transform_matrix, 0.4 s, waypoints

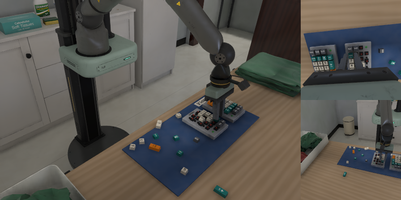R 668 96 58, 15 0 -99, 0 -100 0, 20. Base. Camera 978 -572 596, -57 59 -57, 70 71 2
matrix: 0.989 -0.004 0.146 0.668 -0.004 -1.000 -0.001 0.096 0.146 0.000 -0.989 0.058; gripper: 0.020
base: 0.000 0.000 0.000

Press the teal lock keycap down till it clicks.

matrix: 1.000 -0.003 0.002 0.667 -0.003 -1.000 0.007 0.096 0.002 -0.007 -1.000 0.056
base: 0.000 0.001 0.000
